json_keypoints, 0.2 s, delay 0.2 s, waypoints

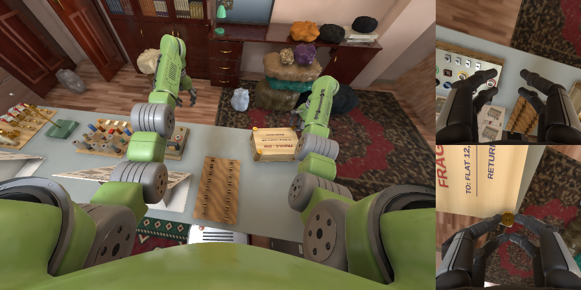R 622 -428 112, 0 0 -100, 97 24 0, 18, tips 19 -17 146, 18 17 146, -18 7 143, -18 -5 143. L 683 175 223, 0 0 -100, 13 -99 0, 38, tips 19 27 147, 18 -27 147, -18 -27 146, -18 27 146. Base. Camera 105 0 748, 52 1 -85, 2 -100 0
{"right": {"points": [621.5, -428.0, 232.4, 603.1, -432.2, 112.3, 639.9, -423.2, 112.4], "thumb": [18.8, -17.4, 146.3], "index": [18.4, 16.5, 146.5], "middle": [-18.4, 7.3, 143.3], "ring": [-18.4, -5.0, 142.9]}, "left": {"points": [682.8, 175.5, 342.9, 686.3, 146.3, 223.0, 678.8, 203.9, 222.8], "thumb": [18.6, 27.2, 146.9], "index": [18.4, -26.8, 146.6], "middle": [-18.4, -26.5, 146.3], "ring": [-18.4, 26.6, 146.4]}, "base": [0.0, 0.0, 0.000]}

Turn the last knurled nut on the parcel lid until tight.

{"right": {"points": [604.5, -423.2, 232.2, 596.6, -415.3, 112.2, 612.9, -430.7, 112.2], "thumb": [18.8, -8.3, 143.3], "index": [18.4, 2.6, 141.5], "middle": [-18.4, 3.3, 141.3], "ring": [-18.4, -2.0, 141.9]}, "left": {"points": [682.6, 175.5, 342.7, 686.0, 146.1, 222.8, 679.1, 203.8, 222.5], "thumb": [18.7, 27.5, 146.7], "index": [18.4, -27.4, 146.8], "middle": [-18.4, -26.3, 146.4], "ring": [-18.4, 25.9, 146.5]}, "base": [-0.5, -0.3, -0.001]}
